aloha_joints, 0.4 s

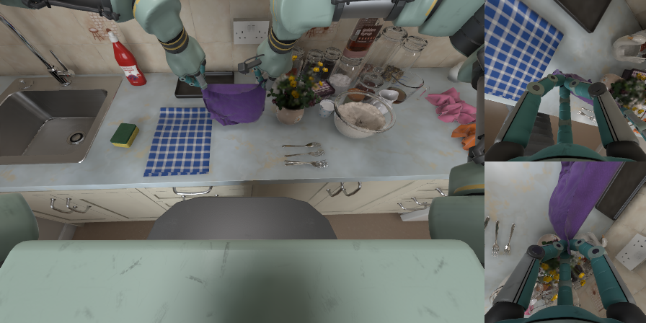R joints 107 26 -102 102 110 -85 103, 564 -68 1138, 35 11 -93, 94 -3 35, 0, tips 0 -3 146, 6 8 148, -6 3 149. L joints 120 31 -121 105 -105 66 29, 565 124 1139, 36 -13 -93, 84 -40 38, 0, tips 0 6 146, 10 -2 148, -4 -3 146. Torso joints 466. Base. Head 0 60. Camera 94 0 1485, 50 0 -87, 0 -100 0
[2.090, 0.533, -2.104, 1.834, -1.828, 1.146, 0.514, 0.00, 0.000, 0.006, 0.146, 0.010, -0.002, 0.148, -0.004, -0.003, 0.146, 1.873, 0.457, -1.779, 1.784, 1.913, -1.476, 1.791, 0.00, 0.000, -0.003, 0.146, 0.006, 0.008, 0.148, -0.006, 0.003, 0.149, 0.466, 0.000, 0.000, 0.000, -0.002, 1.046]

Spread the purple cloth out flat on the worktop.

[2.140, 0.544, -2.079, 1.786, -1.766, 1.185, 0.422, 0.36, 0.000, -0.025, 0.121, -0.033, 0.019, 0.105, 0.032, 0.019, 0.107, 1.922, 0.453, -1.749, 1.739, 1.973, -1.492, 1.752, 0.40, 0.000, 0.029, 0.120, -0.033, -0.019, 0.105, 0.036, -0.020, 0.103, 0.467, 0.000, 0.000, 0.000, -0.002, 1.046]
